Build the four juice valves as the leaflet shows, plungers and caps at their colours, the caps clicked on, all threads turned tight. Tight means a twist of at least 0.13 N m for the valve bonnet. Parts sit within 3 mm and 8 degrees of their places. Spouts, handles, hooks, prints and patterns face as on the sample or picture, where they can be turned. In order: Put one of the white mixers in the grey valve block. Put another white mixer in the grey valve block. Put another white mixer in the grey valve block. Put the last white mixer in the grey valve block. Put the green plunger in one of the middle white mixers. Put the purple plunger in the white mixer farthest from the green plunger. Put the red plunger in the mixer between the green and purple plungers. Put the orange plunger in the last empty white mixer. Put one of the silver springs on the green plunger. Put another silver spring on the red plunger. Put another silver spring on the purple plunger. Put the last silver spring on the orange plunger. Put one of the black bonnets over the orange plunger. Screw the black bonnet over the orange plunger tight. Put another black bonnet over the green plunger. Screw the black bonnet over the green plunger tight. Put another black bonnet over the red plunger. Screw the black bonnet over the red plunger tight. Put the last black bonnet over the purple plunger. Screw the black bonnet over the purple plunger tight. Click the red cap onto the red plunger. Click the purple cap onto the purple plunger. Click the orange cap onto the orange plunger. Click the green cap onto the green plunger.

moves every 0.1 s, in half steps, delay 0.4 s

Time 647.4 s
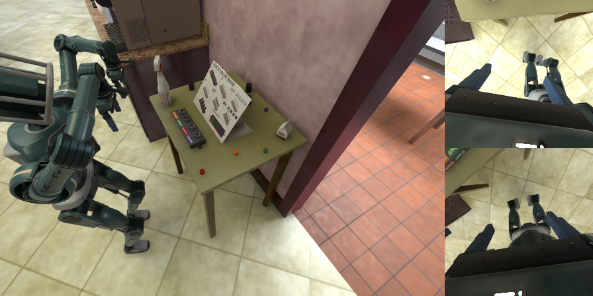C551 R391653408500600500521500402110e401611334 L373669481501600500521500402110e306626513

hold
R500494500 L500494500
R500482500e500482500 L500482500e500482500
R500466500e500464500 L500466500e500464500
R500454500e500456500 L500454500e500456500
R500450500e499458502 L500450500e501456498
R500454500e499458502 L500454500e499456497
R500460500e500458500 L500460500e500458500
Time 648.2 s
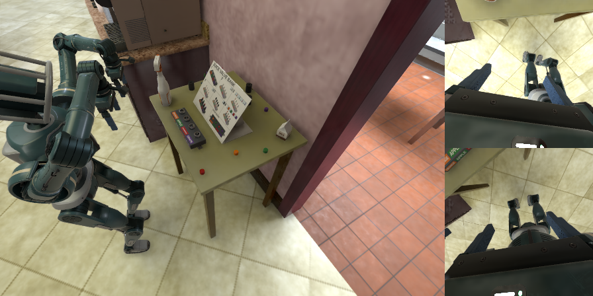C551 R391650408500600500521500402110e401610334 L373665481501600500521500402110e306625513

R500464500e501458498 L500464500e501460503
R500472500e503462499 L500472500e500466504
hold
hold
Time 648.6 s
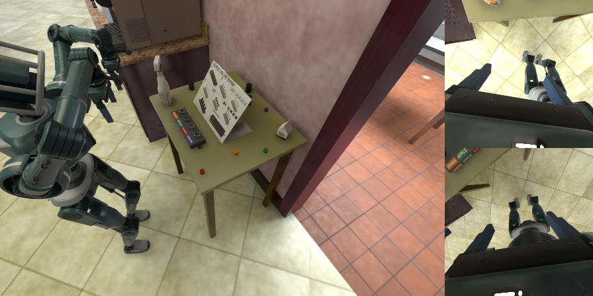C551 R391639408500600500521500402110e400600334 L373655481501600500521500402110e306615512

hold
hold
hold
hold
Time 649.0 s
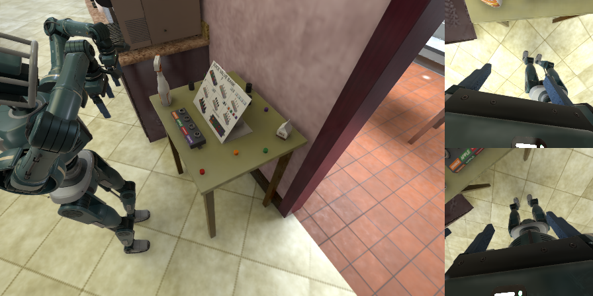C551 R391635408500600500521500402110e401592334 L373651481501600500521500402110e306608513

L501498498498500499500
L500494496497498496500
L498488490492498494500
L499484484488498489500
L499478479484496487500
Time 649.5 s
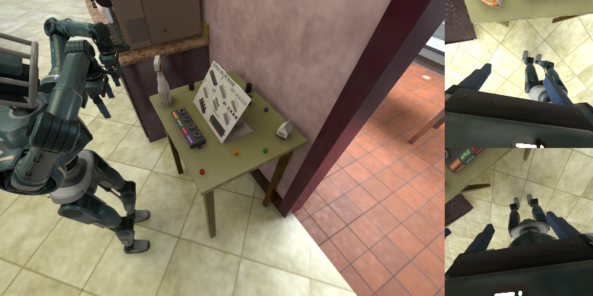C551 R391635408500600500521500402110e401593334 L373650481501600500521500402110e306608513

L496472473481496485500
L494464468476496481500
L492458464473498479500
L487452460468500479500
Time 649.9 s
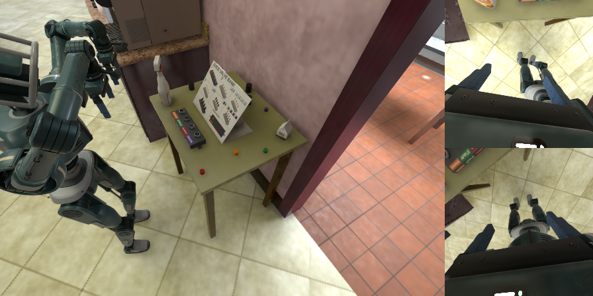C551 R391635408500600500521500402110e401593334 L373648478507600493522492403110e305611514

L480446456465502477500
L470440453463504476500
L462434451460508477500
L451432452459514479500
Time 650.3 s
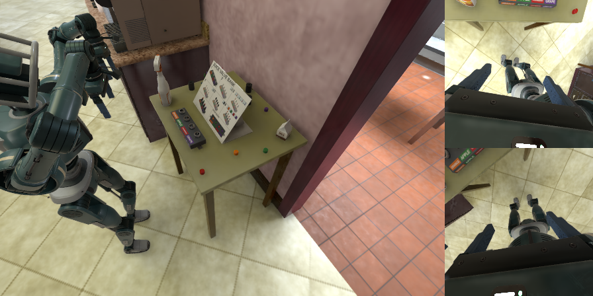C551 R391635408500600500521500402110e401593334 L371639471522594475521470407110e302620517

L436436453460520481500
L420440454461526484500e552566513
L404448459464530488500e570558512
L389462467469538495500e585552506
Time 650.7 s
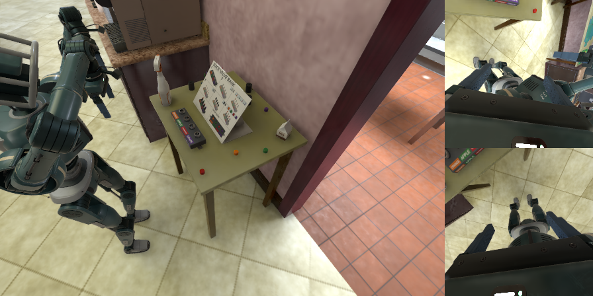C551 R391635408500600500521500402110e401593334 L364625460536577448509442419110e303634522

L377480476476544503500e596536498
L372500490486548509500e608524491
L373520506499550511500e615510483
L380536523511550513500e617494475
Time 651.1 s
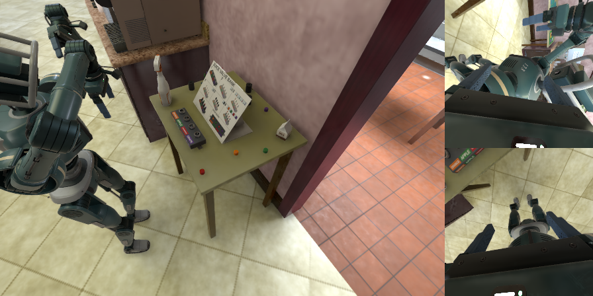C551 R391635408500600500521500402110e401593334 L345613451530555422486422439110e315649525

L392550538523548512500e612478468
L410560552531544510500e605468460
Re503498499 L428564564540540505500e599456453
L449566572546534499500e591442446
